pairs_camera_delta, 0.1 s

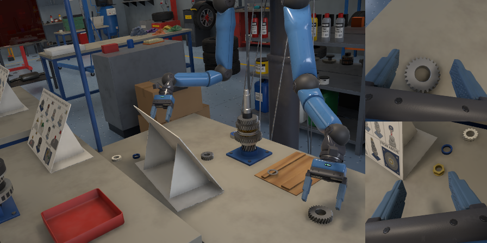R -110 -13 1591, -18 89 -42, -94 -3 35, 71. L 415 238 994, -36 87 -33, -81 -13 57, 85. Base. Camera 695, -11 -92 -37

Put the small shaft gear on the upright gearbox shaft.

R: position x=+0 y=+0 z=+0 | L: position x=+3 y=+15 z=+6 | base forward=+0 left=+0 turn_left=+0.0
